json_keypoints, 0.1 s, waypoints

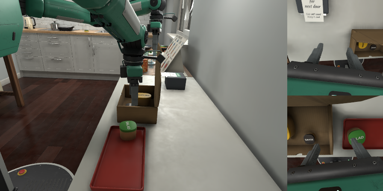R 584 -89 121, 1 0 -100, 3 -100 0, 80. L 721 269 243, 1 -11 -99, -29 -95 10, 60. Base. Camera 546 -657 383, 12 90 -41, 99 -11 4
{"right": {"points": [582.7, -88.8, 241.0, 582.2, -38.5, 121.1, 585.4, -138.8, 121.0]}, "left": {"points": [720.0, 282.1, 362.5, 709.1, 230.6, 247.4, 732.2, 307.2, 239.1]}, "base": [0.0, 0.0, 0.000]}

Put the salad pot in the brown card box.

{"right": {"points": [561.4, -163.1, 219.5, 557.3, -113.0, 99.5, 567.3, -212.8, 99.4]}, "left": {"points": [719.9, 280.8, 363.3, 709.1, 229.6, 248.1, 732.2, 306.1, 239.9]}, "base": [-0.3, -0.7, 0.000]}
